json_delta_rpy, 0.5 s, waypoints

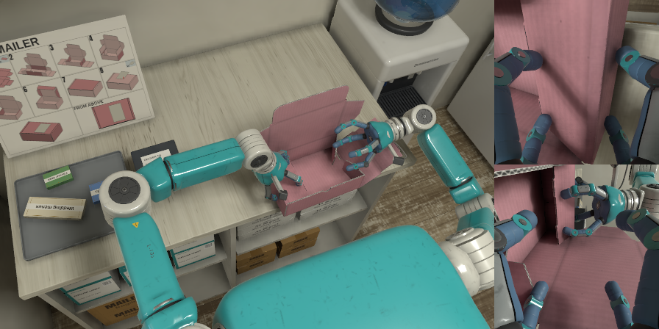R 419 -238 969, 0 99 -16, 69 12 72, 93, tips 0 -53 123, 53 0 123, 0 53 123, -53 0 123. L 420 -63 914, 3 -42 -91, -73 61 -30, 86, tips 0 53 123, 48 0 123, 0 -47 123, -51 0 123. Base. Camera -70 240 1901, 48 -20 -85, -35 -94 2

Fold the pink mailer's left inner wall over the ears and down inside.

{"right": {"position": {"x": 0.4, "y": 0.3, "z": -8.4}, "rotation": {"roll": 0.3, "pitch": -0.4, "yaw": 0.0}, "grip": 0.79, "thumb": {"thumb_x": 0.0, "thumb_y": -7.7, "thumb_z": -1.0}, "index": {"index_x": -0.1, "index_y": 0.0, "index_z": -0.3}, "middle": {"middle_x": 0.0, "middle_y": 0.2, "middle_z": -0.5}, "ring": {"ring_x": -3.1, "ring_y": 0.0, "ring_z": 0.2}}, "left": {"position": {"x": 0.3, "y": 2.6, "z": -8.9}, "rotation": {"roll": 7.8, "pitch": 0.5, "yaw": -0.2}, "grip": 0.63, "thumb": {"thumb_x": 0.0, "thumb_y": -4.2, "thumb_z": 0.0}, "index": {"index_x": -7.1, "index_y": 0.0, "index_z": 0.3}, "middle": {"middle_x": 0.0, "middle_y": 7.4, "middle_z": -0.1}, "ring": {"ring_x": 4.6, "ring_y": 0.0, "ring_z": 0.3}}, "base": {"forward": 0.1, "left": -0.1, "turn_left": 0.0}}
